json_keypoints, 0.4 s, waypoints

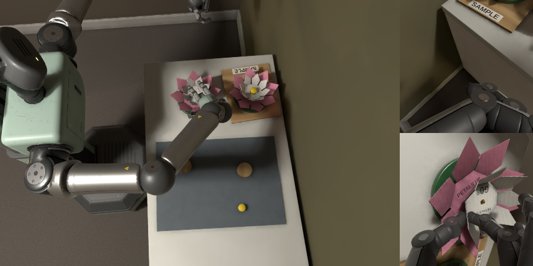R 569 79 81, -23 53 -82, -33 74 58, 0, tips 0 -7 144, 23 78 145, 0 7 146, -23 78 145. L 639 463 109, 50 -41 -76, -73 -67 -13, 0, tips 0 8 133, 23 39 43, 0 15 56, -23 40 39. Base. Camera 518 -446 1291, 2 31 -95, 100 -9 0
{"right": {"points": [596.5, 15.0, 178.6, 572.4, 71.4, 74.9, 565.7, 86.3, 86.5], "thumb": [0.0, -6.5, 144.1], "index": [23.0, 77.9, 145.1], "middle": [0.0, 7.0, 145.7], "ring": [-23.0, 77.9, 145.4]}, "left": {"points": [579.1, 511.6, 200.4, 631.7, 456.1, 107.4, 646.4, 469.5, 109.9], "thumb": [0.0, 7.9, 133.4], "index": [23.0, 39.5, 43.5], "middle": [0.0, 15.0, 55.8], "ring": [-23.0, 39.9, 39.3]}, "base": [0.0, 0.0, 0.000]}

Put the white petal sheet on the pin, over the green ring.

{"right": {"points": [586.0, 38.9, 190.7, 569.8, 76.9, 77.6, 562.4, 93.4, 86.0], "thumb": [0.0, 2.3, 139.4], "index": [23.0, 77.8, 145.2], "middle": [0.0, -7.8, 138.8], "ring": [-23.0, 77.5, 145.5]}, "left": {"points": [579.3, 511.7, 200.3, 631.9, 456.2, 107.3, 646.6, 469.5, 109.8], "thumb": [0.0, 3.2, 132.5], "index": [23.0, 11.6, 22.0], "middle": [0.0, -1.9, 24.3], "ring": [-23.0, 5.2, 19.4]}}
